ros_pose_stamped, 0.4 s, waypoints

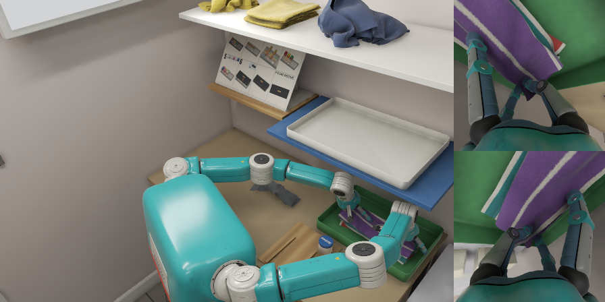R 703 -242 74, 40 13 -91, 90 13 42, 0, tips 0 -1 123, 75 0 122, 0 12 124, -75 0 122. L 640 -39 76, 44 13 -89, -87 -16 -46, 0, tips 0 -7 119, 85 0 117, 0 -20 122, -75 0 122. Base. Camera -167 -798 1153, 30 75 -59, 90 -43 -8
right_pose: {position: {x: 0.7034, y: -0.2424, z: 0.0738}, orientation: {x: 0.635, y: 0.742, z: 0.185, w: 0.114}}
right_gripper: {position: 0.0003}
right_thumb: {thumb_x: 0.0000, thumb_y: -0.0012, thumb_z: 0.1230}
right_index: {index_x: 0.0753, index_y: 0.0000, index_z: 0.1220}
right_middle: {middle_x: 0.0000, middle_y: 0.0125, middle_z: 0.1240}
right_ring: {ring_x: -0.0754, ring_y: 0.0000, ring_z: 0.1219}
left_pose: {position: {x: 0.6400, y: -0.0387, z: 0.0761}, orientation: {x: -0.751, y: 0.617, z: -0.134, w: 0.196}}
left_gripper: {position: 0.0000}
left_thumb: {thumb_x: 0.0000, thumb_y: -0.0071, thumb_z: 0.1192}
left_index: {index_x: 0.0852, index_y: 0.0000, index_z: 0.1174}
left_middle: {middle_x: 0.0000, middle_y: -0.0203, middle_z: 0.1217}
left_ring: {ring_x: -0.0751, ring_y: 0.0000, ring_z: 0.1218}
base: {forward: 0.0000, left: 0.0000, turn_left: 0.000}

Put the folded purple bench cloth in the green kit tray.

right_pose: {position: {x: 0.7074, y: -0.2416, z: 0.0713}, orientation: {x: 0.637, y: 0.740, z: 0.181, w: 0.114}}
right_gripper: {position: 0.0000}
right_thumb: {thumb_x: 0.0000, thumb_y: 0.0159, thumb_z: 0.1113}
right_index: {index_x: 0.0753, index_y: 0.0000, index_z: 0.1214}
right_middle: {middle_x: 0.0000, middle_y: -0.0136, middle_z: 0.1067}
right_ring: {ring_x: -0.0757, ring_y: 0.0000, ring_z: 0.1215}
left_pose: {position: {x: 0.6408, y: -0.0387, z: 0.0753}, orientation: {x: -0.751, y: 0.617, z: -0.134, w: 0.196}}
left_thumb: {thumb_x: 0.0000, thumb_y: -0.0173, thumb_z: 0.1114}
left_index: {index_x: 0.0851, index_y: 0.0000, index_z: 0.1176}
left_middle: {middle_x: 0.0000, middle_y: -0.0003, middle_z: 0.1113}
left_ring: {ring_x: -0.0754, ring_y: 0.0000, ring_z: 0.1216}
